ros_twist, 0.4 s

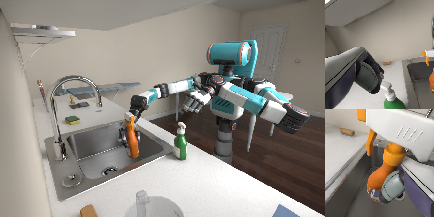R 746 -46 944, 1 47 -88, 100 -7 -3, 42, tips 18 15 123, 20 71 123, 3 73 123, -13 72 119, -27 73 108. L 599 147 1120, 58 -21 -79, -79 -39 -47, 0, tips 22 -45 80, 18 -50 119, 6 -36 87, -9 -31 78, -20 -32 71. Camera 1077 628 1355, -58 -75 -30, -79 61 0

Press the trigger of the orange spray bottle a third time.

right_twist: {linear: {x: 0.041, y: -0.034, z: -0.211}, angular: {x: -0.02, y: 0.02, z: -0.08}}
right_gripper: {position: 0.027}
right_thumb: {thumb_x: 0.000, thumb_y: 0.000, thumb_z: 0.000}
right_index: {index_x: 0.000, index_y: 0.000, index_z: 0.000}
right_middle: {middle_x: 0.000, middle_y: 0.000, middle_z: 0.000}
right_ring: {ring_x: 0.000, ring_y: 0.000, ring_z: 0.000}
right_little: {little_x: 0.000, little_y: 0.000, little_z: 0.000}
left_twist: {linear: {x: 0.000, y: 0.000, z: 0.000}, angular: {x: 0.00, y: 0.00, z: 0.00}}
left_gripper: {position: 0.000}
left_thumb: {thumb_x: 0.000, thumb_y: 0.000, thumb_z: 0.000}
left_index: {index_x: 0.000, index_y: 0.000, index_z: 0.000}
left_middle: {middle_x: 0.000, middle_y: 0.000, middle_z: 0.000}
left_ring: {ring_x: 0.000, ring_y: 0.000, ring_z: 0.000}
left_little: {little_x: 0.000, little_y: 0.000, little_z: 0.000}
